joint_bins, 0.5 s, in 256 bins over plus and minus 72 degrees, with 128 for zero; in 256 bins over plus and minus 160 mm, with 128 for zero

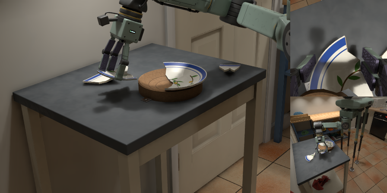R joints 54 88 -69 112 -86 86 10, 732 75 78, 25 32 -91, 75 -66 -3, 78. Torso joints 617. Base. Camera 190 1085 496, 37 -84 -40, -92 -39 -5

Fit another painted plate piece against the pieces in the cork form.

155 115 132 163 124 121 188 154 131 128 128 128
